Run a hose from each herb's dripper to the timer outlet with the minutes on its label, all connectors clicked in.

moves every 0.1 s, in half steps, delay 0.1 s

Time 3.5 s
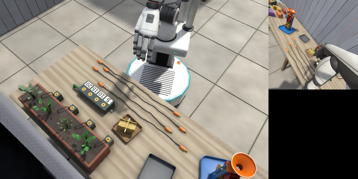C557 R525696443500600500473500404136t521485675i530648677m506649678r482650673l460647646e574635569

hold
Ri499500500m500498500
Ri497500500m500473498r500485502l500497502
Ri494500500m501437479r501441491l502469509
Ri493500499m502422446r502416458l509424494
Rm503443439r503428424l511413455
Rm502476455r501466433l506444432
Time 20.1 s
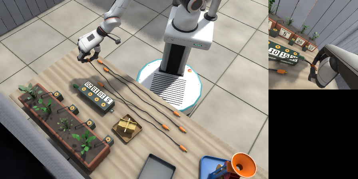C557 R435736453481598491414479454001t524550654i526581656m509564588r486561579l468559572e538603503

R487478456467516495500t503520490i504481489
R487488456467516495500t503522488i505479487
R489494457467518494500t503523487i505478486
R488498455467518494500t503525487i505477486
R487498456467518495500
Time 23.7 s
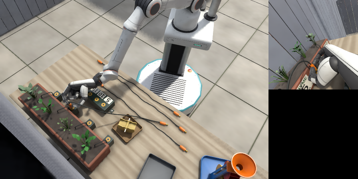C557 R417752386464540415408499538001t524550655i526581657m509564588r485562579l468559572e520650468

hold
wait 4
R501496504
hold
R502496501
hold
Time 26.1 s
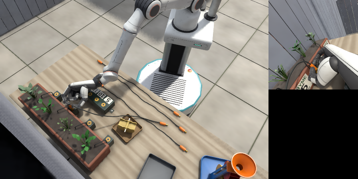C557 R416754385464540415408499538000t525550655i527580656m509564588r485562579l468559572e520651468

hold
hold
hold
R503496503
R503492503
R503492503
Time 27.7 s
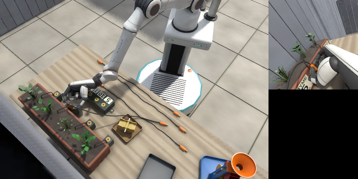C557 R416753385464540415408499538001t524550655i526580657m509564588r486561579l468560571e520650468

R499496496
hold
hold
hold
hold
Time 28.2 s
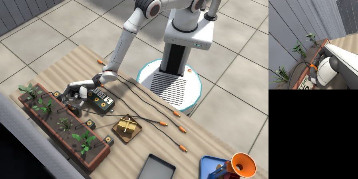C557 R416752384464540415408499538001t524550655i526580657m509564588r486561579l468560571e520651468

R502502501
R502504501
R502504501
R502506501t502514494i503487492m500500501l501500501
R503508503t501516493i503485491
R503510503t502519491i504483489
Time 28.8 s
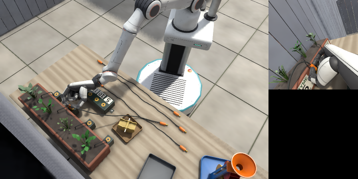C557 R415753384464539415408499538001t525550655i526580656m509564588r486561579l468559572e519651468

R504510505504500499500t502521490i504481488
R504510507507500496500t502523488i504479486
R505510509509500495500t501524488i503478486
R505508509508500498500t501524487
hold
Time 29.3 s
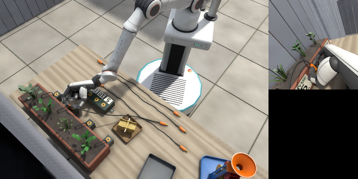C557 R416754385465544417407498538000t526551655i526580656m509564589r486561579l468559572e520650468

hold
R505508509501502498500
R505506509
R504500507
R504494507
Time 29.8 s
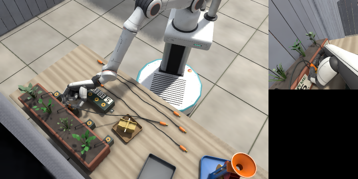C557 R416754385465545418408498539000t526551655i526580656m509564589r486561579l468559572e520649468

R504492507
R504492507
hold
Rt501523488i505479487
Rt501518491i504482489m500501499r500501499l500501499
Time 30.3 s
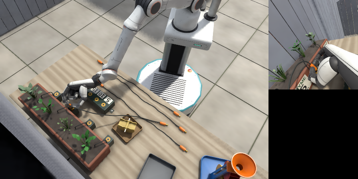C557 R416753386465546418408499539000t525551655i526580656m509564589r486561579l468559572e520648468

Rt500514493i503486492m500501498r499501498l500501498
Rt499511495i502489494l500501499
Rm500499500r499500500l501500500
R499498496494500500500r500500501l501499501
R498498492487500500500
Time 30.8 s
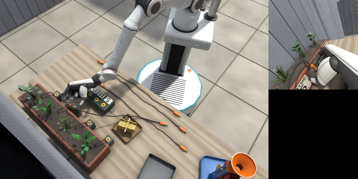C557 R416753386465546418408499539001t524551655i526580657m509565587r485562578l468561571e520648468

R498498494489500499500
R499498498t501512495i503487493m500500501l501500501
R500498500498500501500t501511495
Rt501510495i502488493
Rr500499500
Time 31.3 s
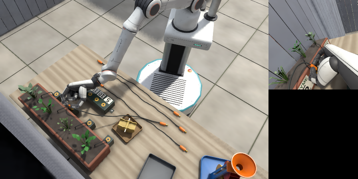C557 R415753384465541415408502539000t523551655i527581657m509564588r485562579l468560572e520650468

hold
hold
R506498498
R510498497
Rt502513495i503486492
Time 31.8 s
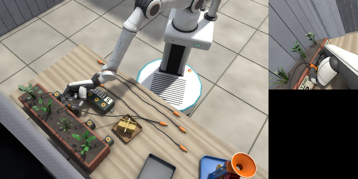C557 R415753384465540415408502539000t523551654i526580657m509564588r486561579l468560572e520650468

R504498499t502516493i503484490
Rt502512495i503488492r500501499
Rt502510496i503489493
hold
hold
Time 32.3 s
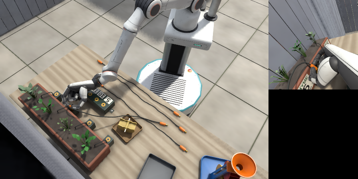C557 R416753384465540415408502539000t523551655i527580656m509564588r486562579l468560572e520650468

hold
R500498500
R498500499
R498502499
R500504500t502512495i501488493r500499500
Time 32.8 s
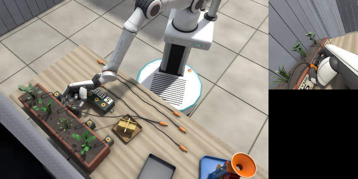C557 R416753384465540415408502539000t524551655i527580656m509564588r486562579l468560572e520651467

R500506500t502515494i501486492
R501508502t502517492i502484490
R502508506502498499500t502519491i503481488
R504508507506498498500t503522490i505479487
R504508507505500496500t502524488i504478485
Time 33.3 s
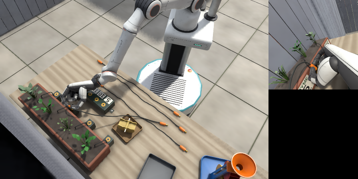C557 R415753384465541416408501539000t525551654i527580656m509564588r486561579l468560572e520651468

R502508508505500496500
R505506509506500498500
R505506509506500498500
R505506509503500497500
hold
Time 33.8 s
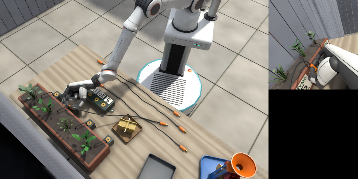C557 R415754385466545418408501539000t526551655i526580656m509564588r486561579l468560572e520649468

hold
hold
hold
R506500505
R506494505502500499500
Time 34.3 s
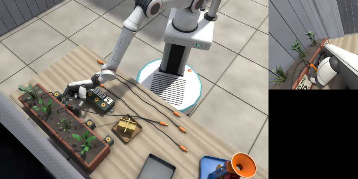C557 R415754385466546418408501539000t526550655i526580656m509564588r486561579l468560572e520649468

R506492505
hold
hold
R501496502t500520490i504481488r500501499
Rt499516492i503484491m500501498r499502498l500501498
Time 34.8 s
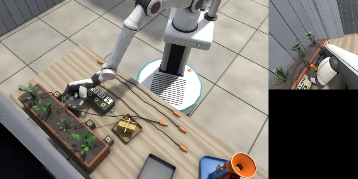C557 R416753386466547418408501539000t526551655i526580656m509564588r486561579l468560572e520648468

Rt499512494i503488493
Rt499511495i502489493m500500499r500500499l500500499
Rm500500501l501499501
hold
hold
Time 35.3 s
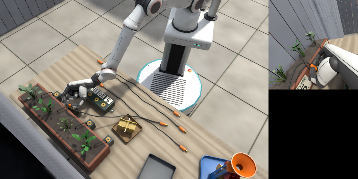C557 R416753386466547418408501539000t524551655i526581656m509565587r486562578l468560571e520647468

R501498498490500503500
R500498492485500507500m500499501r500500501l501500501
R500500494487500506500t502511495i503487492
Rt502514494i503485491
R502498499t502513494
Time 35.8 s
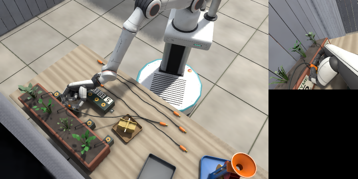C557 R415753384465540415408501538000t523551655i526581656m509564589r486562579l469560572e520651468

Rt501510496i502488493
hold
hold
R504498501498500501500
R506498498
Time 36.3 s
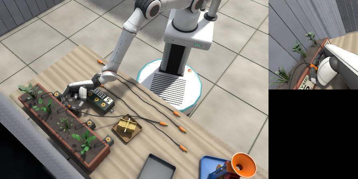C557 R415753384465539415408501538000t523551655i526581656m509564589r486562579l469560572e519651468

R506498498
hold
hold
R502498501
R504500501
R505502503
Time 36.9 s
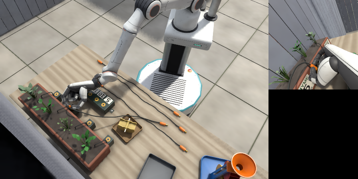C557 R416753383465538414408502538000t523551655i526581656m509564589r486562579l469560572e520651467

R503502503
R503504503
R502504501
R503504503504500499500t502513495i503486492
R504504507505500496500t502515493i503484490
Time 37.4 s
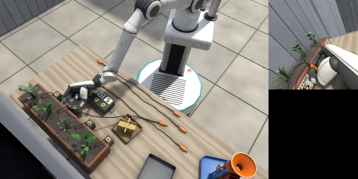C557 R416754384465538415408501538000t524551655i526581656m509564589r486562579l469560572e520651467

R505504509505500496500t502517492i504482489
R505506509506500498500t502520490i504479487
R505506511506500498500t502522489i505477485
R505506511505500496500t502524488i505477484
hold
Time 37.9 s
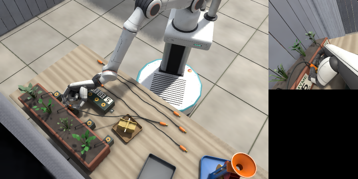C557 R416754385466543416408501538000t525551655i527580657m509564589r486562579l469560572e520650468

R504506507
hold
hold
R503504503t501521489i503479486
R502502499t501518491i503481488
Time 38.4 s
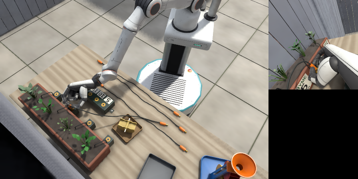C557 R416754385466544417408501538000t525551655i527580656m509564589r486562579l469560572e520649468

R502502499502500499500t500517492i502483489
R501502502t500515493i501484490
R501506504t500514493i501485490
R504508507t501514494i503485491
R502508508t500513494i501486492
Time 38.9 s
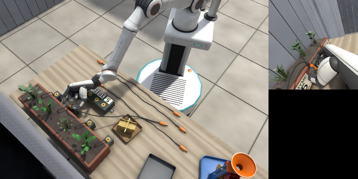C557 R416754384466544417408501538000t525551655i526581656m509564589r486562579l469560572e520649468

R504510507t500513494
R504510505i502486492
hold
Ri501487492
hold
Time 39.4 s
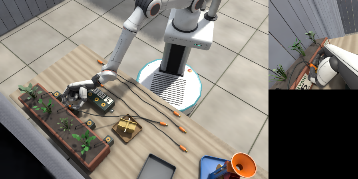C557 R416754385466544417408501538000t526551655i527580656m509564589r486562579l469560572e520650468

hold
hold
hold
hold
hold
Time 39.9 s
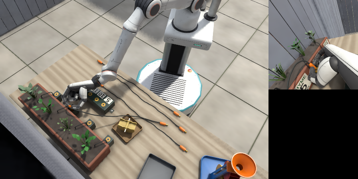C557 R416755385466545417408501538000t526551655i526580656m509564589r486562579l469560572e520650468

Rt498512494
hold
hold
hold
R506502506
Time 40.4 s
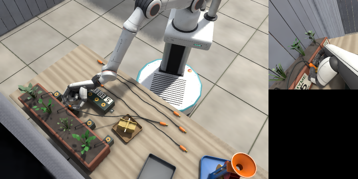C557 R416755385466545417408501538000t525550655i526580656m509564589r486562579l469560572e520650468

R507502508
R507504508
R507502508
R506504506503500497500
R506508505507500496500
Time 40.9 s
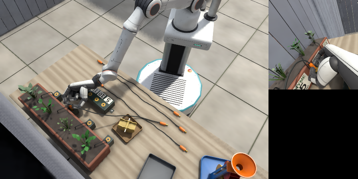C557 R417755386466545417408501538001t524550655i526581656m509564589r486562579l469560572e520649468

R506510505507500496500
R504512507506500498500
R504512507504502499500
R506512506
hold
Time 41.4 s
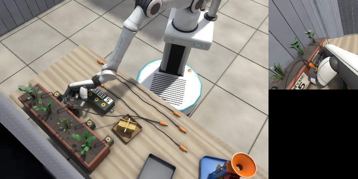C557 R416757386467549419408501539001t525549655i526580656m509564589r486562579l469560572e520649468

hold
hold
hold
hold
hold
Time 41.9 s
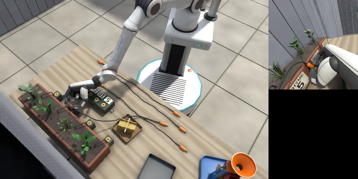C557 R417758386467550420408501538000t522550655i526579655m509564589r486562579l469560572e520649468

hold
hold
hold
hold
hold
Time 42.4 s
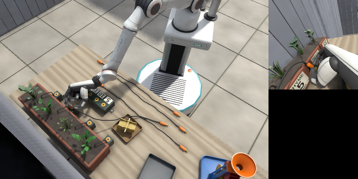C557 R417758386467550420408501538000t522550655i526579655m509564589r486562579l469560572e520649468

R503490503t502513494i502489494
R504476505
R505452515500500500500
R507432529502498499500t502509496i501492496
R511424543509492501500t502508497i501494497
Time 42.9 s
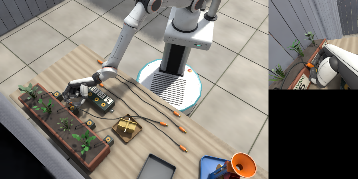C557 R417751389467550420408501539000t522550655i526579655m509564589r486562579l469560572e521644469

R513432550518488505500t503509496i502492496
R512442559525484505500t503511495i502491495
R514450565527480506500t503512494i502490494
R514462567529478506500t503513494i502489494
R516474564529478506500
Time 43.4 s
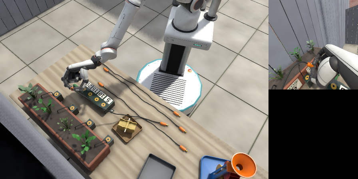C557 R421736404475564427404491525000t523550655i526579656m509564589r486562579l469560572e526625481

R514482560529480506500
R514488560531480505500
R514492559531478507500
R513496555531478507500
R514498552529480506500
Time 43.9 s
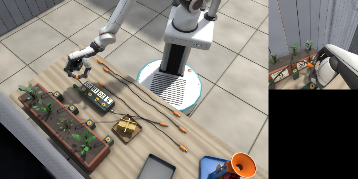C557 R425734422482581444402480502000t523550655i527579656m509564589r486562579l469560572e529615491

R513498550529480506500
R516498552531480505500t502510496i501492496
R513498550529482506500t502508497i501494497
R515500550529482506500t501507497i500495497
R515500548531480505500t501506497
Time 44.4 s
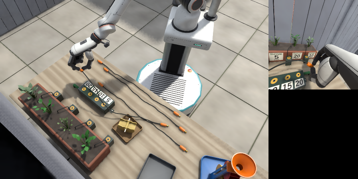C557 R428735438485594468406477476000t524551655i527580656m509564589r486562579l469560572e533608499

R515500550531480505500t502506497
R515504550531480505500t502508496i501493496
R517512549529480506500t502506497i501494497
R515518550529480506500t501508496i501493496
R517528547531480505500t501506497i501494497
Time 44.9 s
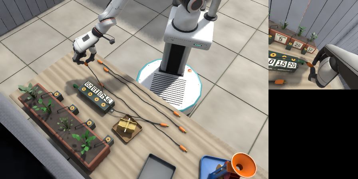C557 R432738453483598493414482452000t524551655i526580656m509564589r486562579l469560572e535605503

R516536545531482505500i501495498
R515546541529482506500t501507497i501494497
R514556538529480506500t501506497
R512566532529482506500t501508497i501493496
R511574530527484506500t501506497i501494497
